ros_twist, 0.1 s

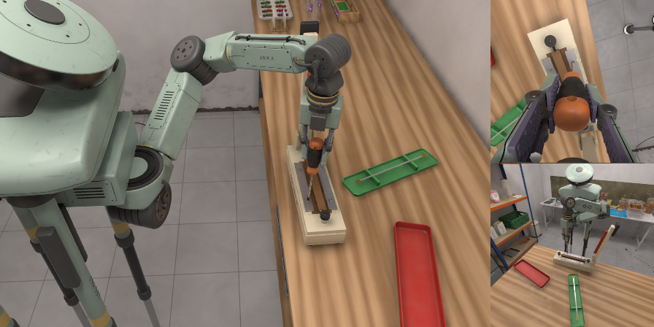R 625 77 236, 0 0 -100, -96 29 0, 31. Base. Camera 443 -657 889, 2 73 -68, 100 -4 -1

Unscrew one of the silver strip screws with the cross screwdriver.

twist: {linear: {x: 0.007, y: 0.005, z: 0.000}, angular: {x: 0.00, y: 0.00, z: 2.15}}
gripper: {position: 0.022}
cmd_vel: {linear: {x: 0.000, y: 0.000}, angular: {z: 0.00}}
